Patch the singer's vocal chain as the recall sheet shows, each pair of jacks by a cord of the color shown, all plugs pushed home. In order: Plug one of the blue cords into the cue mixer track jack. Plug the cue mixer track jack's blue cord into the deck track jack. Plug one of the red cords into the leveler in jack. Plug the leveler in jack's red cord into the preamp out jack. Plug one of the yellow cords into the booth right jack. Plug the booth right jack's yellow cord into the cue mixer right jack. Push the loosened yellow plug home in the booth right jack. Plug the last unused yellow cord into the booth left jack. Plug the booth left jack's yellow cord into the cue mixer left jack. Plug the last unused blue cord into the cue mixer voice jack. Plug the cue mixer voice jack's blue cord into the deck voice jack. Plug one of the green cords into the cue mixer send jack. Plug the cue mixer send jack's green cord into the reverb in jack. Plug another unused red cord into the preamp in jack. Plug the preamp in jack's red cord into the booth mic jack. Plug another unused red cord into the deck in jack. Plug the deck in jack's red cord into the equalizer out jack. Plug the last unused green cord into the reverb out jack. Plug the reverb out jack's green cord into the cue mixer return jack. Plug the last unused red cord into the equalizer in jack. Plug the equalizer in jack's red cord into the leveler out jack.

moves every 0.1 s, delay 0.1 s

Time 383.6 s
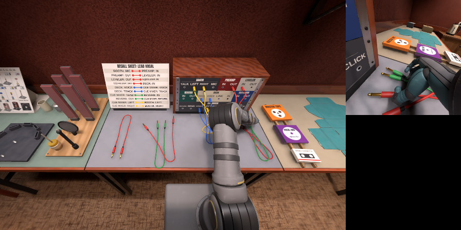C549 R616667380504584555599502490031t513510593i513570594m505536562e539582314 E500549

R500500518502495509500t500498500
R500500519502495510500
R500500519502495509500
R500500519502495509500
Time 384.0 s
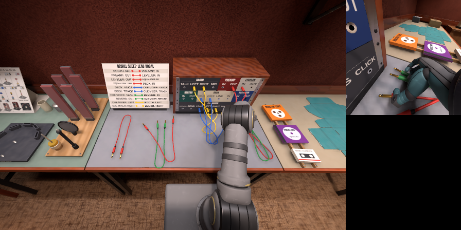C549 R616667386492582556599512495035t513507593i512572594m505536562e549580312 E500549

R500503517502496508500
R500506514501496507500
R500508508501497506500
R500508504
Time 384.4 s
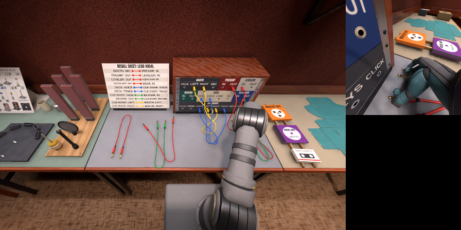C549 R615669391482580557598522500035t513507593i512572594m505536562e560583310 E500549

R500508501
R500509500
R500509500
R500509500
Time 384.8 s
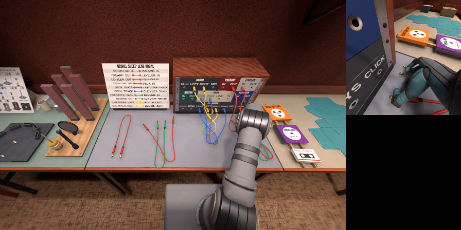C549 R615671392480580557597523501035t513507593i512572594m505536562e561584310 E500549

R500507499
hold
R499505499
Ri499501501
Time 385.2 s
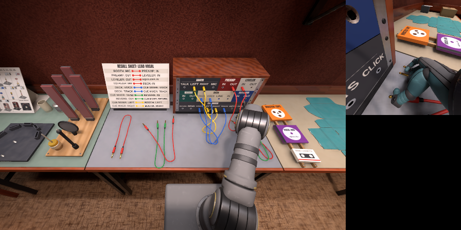C549 R615672392481579558597523501035t513507593i513571593m505536562e561585311 E500549

hold
hold
hold
Ri498502501
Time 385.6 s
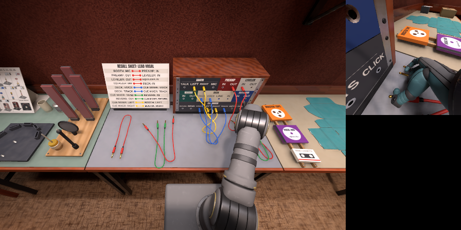C549 R615672392481580558598522501035t513507593i514571594m505536562e561585311 E500549

hold
R501505500
R503505499
R506505498
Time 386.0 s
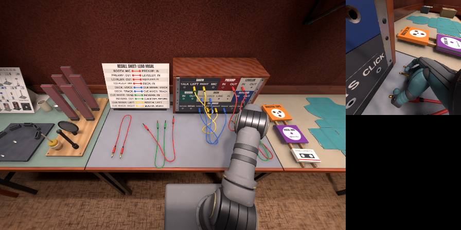C549 R615672392481580558598522501035t513507593i513571594m505536562e561585311 E500549

R510505497
R515505496i498504500
R517505495i497505500
R517505495
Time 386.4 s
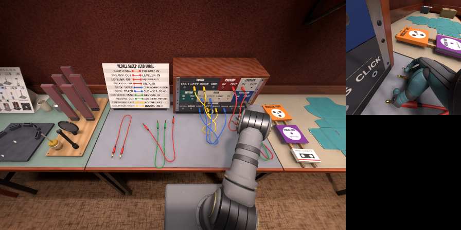C549 R619672391481580558598522502033t513507593i514568594m505536562e563586310 E500549

R514505495i497507501
R510505496i497508501
R506506497i497509501
Ri497510501
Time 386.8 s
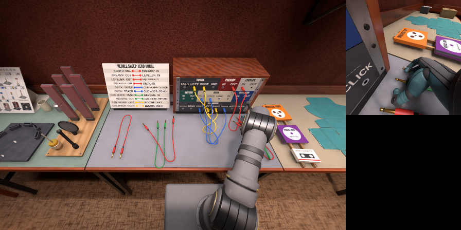C549 R622672391481580558598522502033t513507593i513568594m505536562e566587309 E500549

hold
Ri497511501
R502506498i497512501
Ri497513500
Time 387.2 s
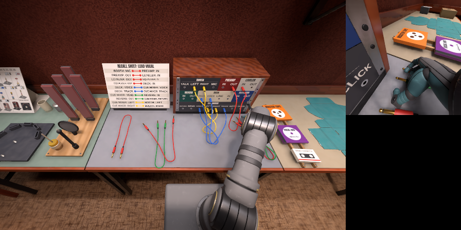C549 R623672391481579558598522502033t513507593i513568594m505536562e567587309 E500549

Ri497514500
hold
Ri498509499
R502505498t500508497i500497498
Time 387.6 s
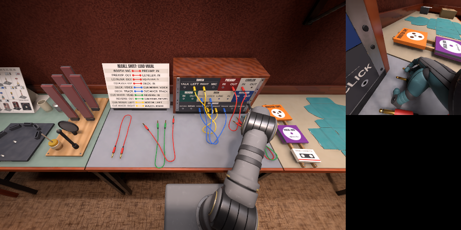C549 R623672391481579558598522502034t513507593i513570594m505536562e567587309 E500549

R502502499t501513497i501489498
R500495499i501489499
R498489499t500504500i500495500
R497485494500500497500i500496500
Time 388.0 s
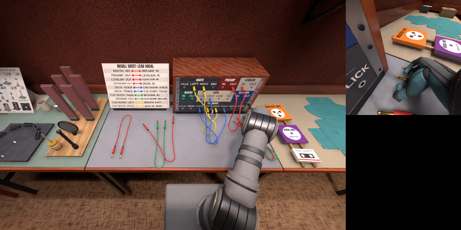C549 R623672390480580557597523501018t514518590i514561591m505536562e567587308 E500549

R496486487499499493500t500499500
R495491479498498488500t500501500
R496495474498498486500
R497497475498498486500t501505498i501494498m500500499
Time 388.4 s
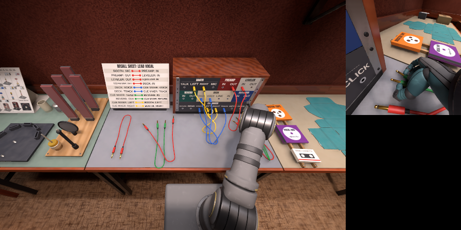C549 R622668386486582556599515502017t514518591i514558592m505536562e562581308 E500549

R498498478498499488500t501502500i500499500m500500501
R499498484499499492500t501504499i501497499m500500499
R499499488499500495500t500500501i500502501m500500501
R500499492
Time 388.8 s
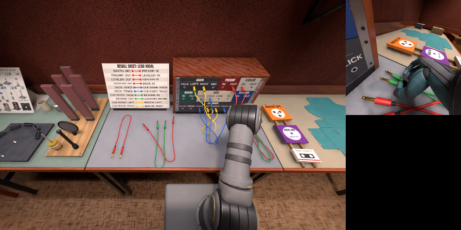C549 R621667378496584554600502504011t514522590i515555591m505536562e552578310 E500549

Rt500499500
R499500498500500499500
hold
hold
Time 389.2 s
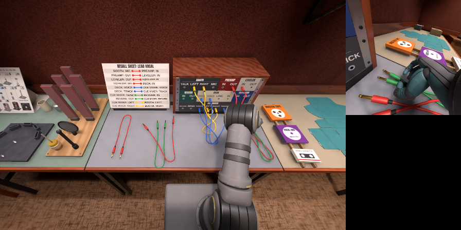C549 R621667377497584554600501504013t514521590i515557592m505536563e550578311 E500549

hold
R500500502
R499501504500499500500
R499501508
R498502511500498500500
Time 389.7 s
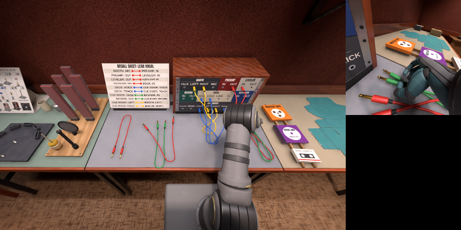C549 R621667377498584554600500504013t514521590i515557592m505536563e550578311 E500549

R498502515500497500500
R497503516500496500500
R497503517500495500500
R497503517500495500500
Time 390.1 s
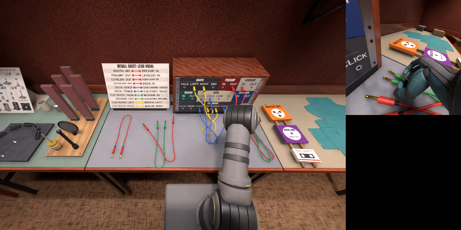C549 R620668381496584554600500507013t514521590i515557592m505536563e551580312 E500549

R497503517500495500500
R497504517501495500500
R497507515501495500500
R498509511500496500500
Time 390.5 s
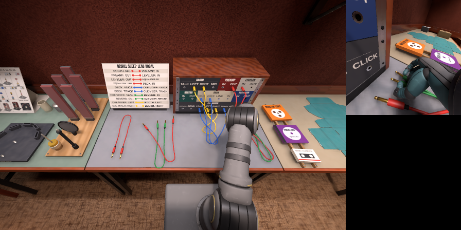C549 R619669387493584554599500512013t514521590i515557592m505536563e553583312 E500549

R498509507500497500500
R499509503
R500508501
R500509500
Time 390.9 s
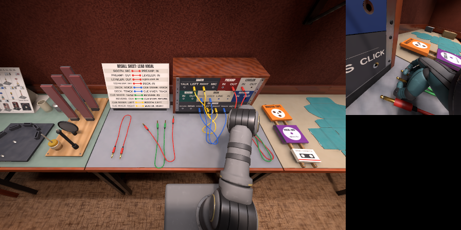C549 R618672390491584554599500516013t514521590i515557592m505536563e555586313 E500549

R500509500
R500507500
R500506499
R500507499i499501500
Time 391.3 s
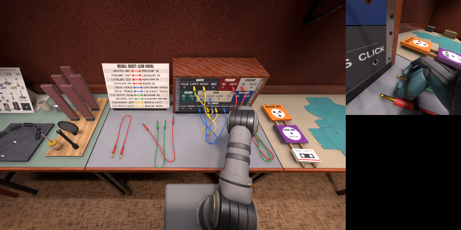C549 R618674390491584554599500516013t515522590i515557592m505536563e556587314 E500549

R502507498
R504506496t499499501m500501500
R506506493
R507506489
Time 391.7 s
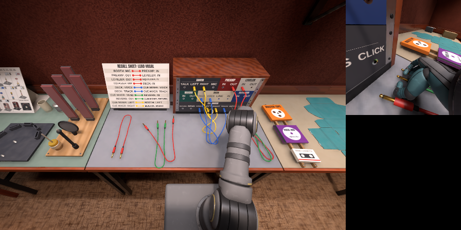C549 R619674390492584554599499517013t515521590i514557591m505536562e556588314 E500549

R506506485i499502501m501500500
R504506484e504495497
R503506483t500500499i498504502e501494497
R503505483i498504502e501494497
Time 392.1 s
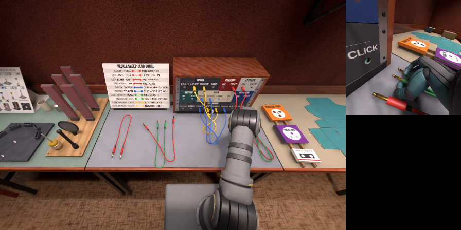C549 R621674387492584554599499517013t514521591i515556590m506537562e557586313 E500549

R502505485i498503502e502495497
R502506489e503498498
Rm500500501e503500499
hold
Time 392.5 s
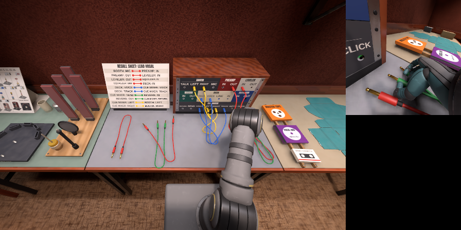C549 R621674383491584554599499517014t514521590i514558591m506537562e557584312 E500549

Ri498502502
Rm499500500
hold
Ri498501501
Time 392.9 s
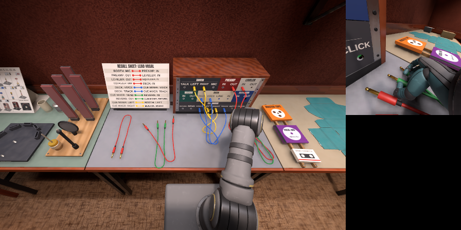C549 R621674383491584554598499517014t514521590i514558592m505537563e557584312 E500549

R501506496496501501500
R501505496491501501500
R501505496487501500500
R501505496486501500500
R501505496489501500500
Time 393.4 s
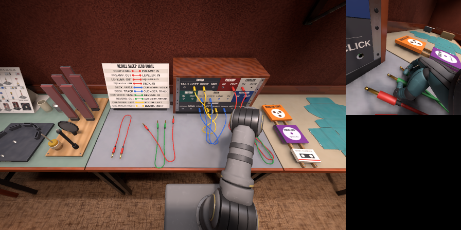C549 R621674383492587549598499517014t514521590i514558592m505537563e557584312 E500549

R501505496493501500500
hold
hold
hold
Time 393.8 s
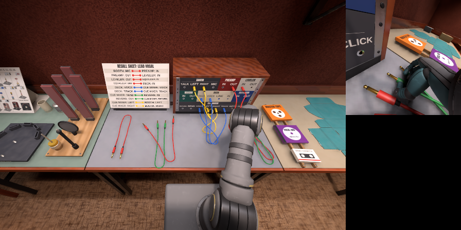C549 R621674382493591541599500517014t514521590i514558592m505537562e556584312 E500549

R501503497
R501501497
R501495496
R501490496
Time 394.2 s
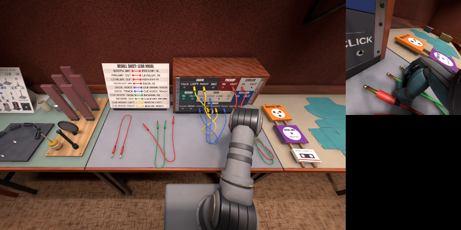C549 R621674382493591540599500517014t514521590i514558592m505537562e556584312 E500549

R501485495
R501483494i500499499
R501485493
R501488492
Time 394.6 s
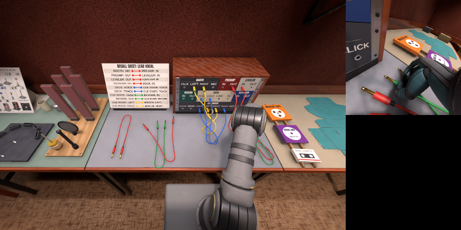C549 R622670380493591540599500516014t514521590i514559592m505537562e556580310 E500549

R501491494
R501494495
hold
hold
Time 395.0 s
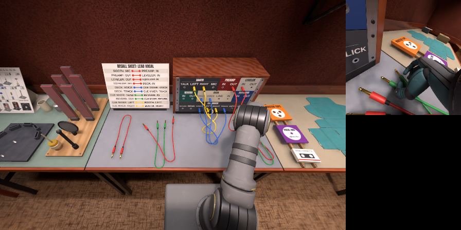C549 R622667378493591540599501516014t514521590i514558592m505537562e556577308 E500549

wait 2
R499502501t500502500i500499499
R498505502502501500500t500505499i501494498m500500499
R497511503504502500500t500501501i500497500m501500500
R496515503505503500500t500503499i500496499
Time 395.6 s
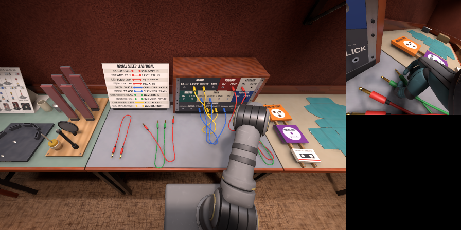C549 R622667378493591541599500516010t514524590i515555591m505537562e556577308 E500549

R496518503505503500500t501511496i502490495m500500498
R496518503504502500500t500499500i500499500m499500500
R498515502t501504499i501495499m500500499
R498512502t500495502i499505503m500500501
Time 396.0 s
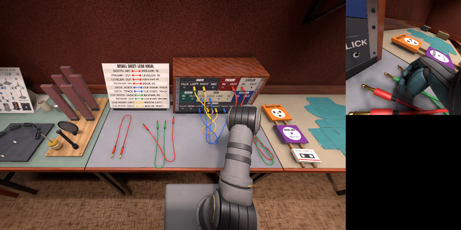C549 R620673379494589546599500513003t515528589i515550589m505536561e553581311 E500549

R500508501m500500501
R500508500i499506503
Ri499506503
Ri498507503
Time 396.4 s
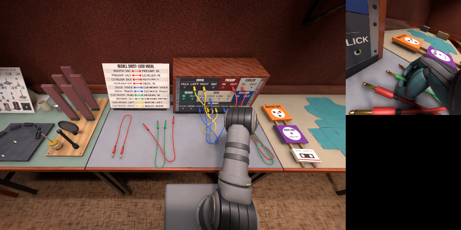C549 R621674380495588547599498513006t515525590i516550590m505536562e553584313 E500549

Ri498507503
Ri498508503
hold
Ri498508503
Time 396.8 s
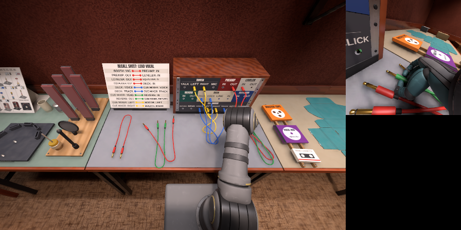C549 R620674380496588547599498513007t515525590i515552590m505536562e552584314 E500549

R501507500496500502500
R501505501491500502500
R502504501487500501500i498508504
R502504500486500501500
R502504500489500500500i498508503
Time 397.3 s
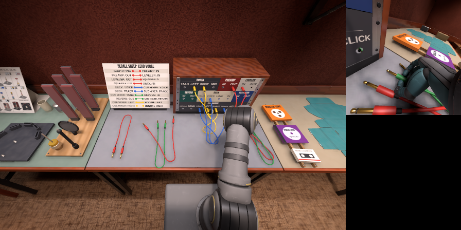C549 R620674380496591541599499513008t515525590i515553591m505536562e552584314 E500549

hold
hold
Ri499503501
R501506500499500502500i499502501
